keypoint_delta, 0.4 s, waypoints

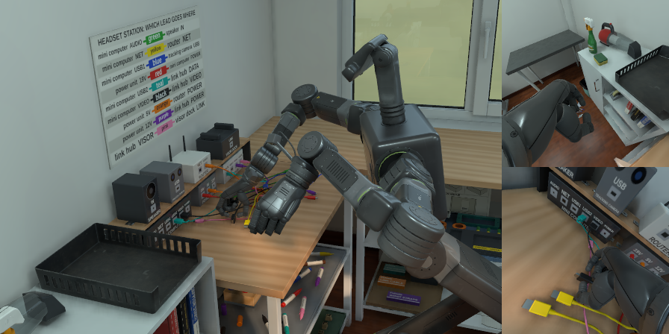R -107 892 1735, -3 99 -17, -98 0 19, 13, tips 18 28 107, 18 66 108, 6 44 74, -10 40 66, -21 39 60. L -14 639 1179, -34 91 23, 57 0 82, 7, tips 17 -31 107, 18 -62 108, 6 -43 74, -10 -40 66, -22 -39 60. Base. Camera 907, -2 38 92, 100 6 0

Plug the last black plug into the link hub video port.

R500511501504500499495500500t500500500i500500500m500500500r500500500l500500500 L500500500498500497503500504t500500500i500500500m500500500r500500500l500500500 B500500500
